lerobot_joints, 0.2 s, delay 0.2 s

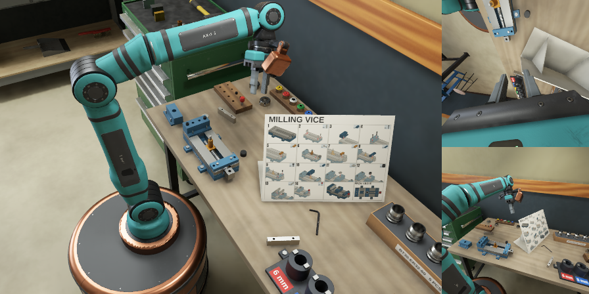R joints 11 -11 94 -24 109 70, 458 -161 1146, -29 -34 -90, 95 1 -31, 34. Camera -142 -941 1842, 36 62 -70, 87 -50 1
{"j1.pos": 10.5, "j2.pos": -11.3, "j3.pos": 93.7, "j4.pos": -24.0, "j5.pos": 109.4, "j6.pos": 70.3, "grip.pos": 31}

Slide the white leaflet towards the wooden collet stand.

{"j1.pos": 12.2, "j2.pos": -9.0, "j3.pos": 94.7, "j4.pos": -37.1, "j5.pos": 81.2, "j6.pos": 29.7, "grip.pos": 31}
